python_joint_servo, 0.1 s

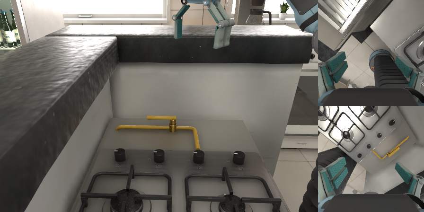R joints 3 133 93 133 -91 2, 297 -436 356, 0 0 -100, 0 -100 0, 120. L joints 69 0 46 0 -115 0, 552 212 128, 0 0 -100, 0 -100 0, 120. Torso joints 342. Camera 774 -56 488, -60 -66 -45, -74 68 -1
right.servo_j([0.049, 2.324, 1.627, 2.325, -1.581, 0.040])
right.gripper.move(0.120)
left.servo_j([1.201, 0.000, 0.805, 0.000, -2.006, 0.000])
left.gripper.move(0.120)
torso.move(0.342)

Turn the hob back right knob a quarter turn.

right.servo_j([0.047, 2.324, 1.626, 2.325, -1.580, 0.040])
right.gripper.move(0.080)
left.servo_j([1.202, 0.000, 0.802, 0.000, -2.004, 0.000])
